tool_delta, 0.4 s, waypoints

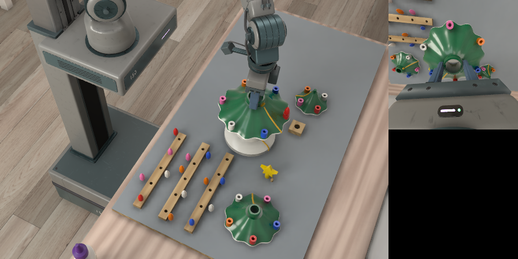R 161 966 798, 0 100 1, 29 -1 96, 47. Base. Camera 1155, 0 81 58, 100 0 0

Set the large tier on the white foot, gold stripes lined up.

R501500528501500500493
